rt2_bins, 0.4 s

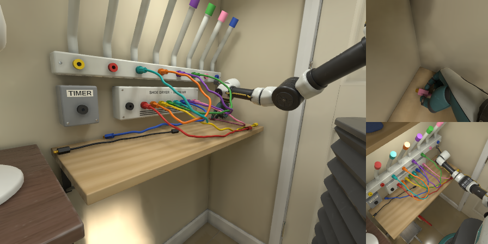R 590 -645 798, 56 13 -82, -19 -94 -28, 8, tips 16 31 124, 15 65 125, 7 44 68, -10 41 61, -22 40 54. Base. Camera 298 355 979, 44 -88 -20, -89 -45 3

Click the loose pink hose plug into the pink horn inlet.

0 128 128 128 129 129 128 234 128 129 128 128 127 128 128 128 130 128 127 129 128 128 130 128 128 128
